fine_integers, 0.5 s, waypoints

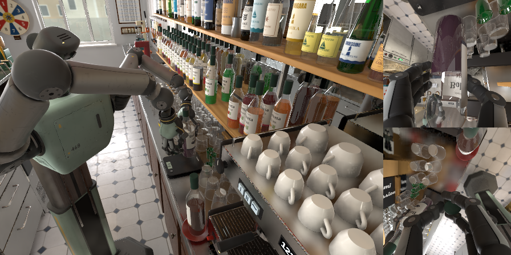R 417 177 336, 8 23 -97, -32 -91 -24, 27, tips 0 -13 143, 23 -2 144, 0 32 147, -23 1 145. L 347 399 250, 39 -68 -62, 89 46 6, 62, tips 0 42 145, 23 -38 147, 0 -38 147, -23 -38 146. Camera 776 -425 850, -38 77 -52, 90 44 0
41713,17686,33610,-28561,4907,-553,2687,0,-1287,14262,2303,-188,14404,0,3170,14666,-2303,57,14481,34705,39905,25049,12221,19408,-5195,6192,0,4190,14461,2303,-3771,14693,0,-3772,14687,-2303,-3768,14640

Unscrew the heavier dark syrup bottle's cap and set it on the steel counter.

41948,17851,24543,-22924,18989,696,1240,0,1174,12871,2303,12,14604,0,-332,13275,-2303,-323,14307,31366,42908,18898,11423,19561,-5606,4748,0,682,13559,2303,-1735,14241,0,-1688,14198,-2303,-1564,14227
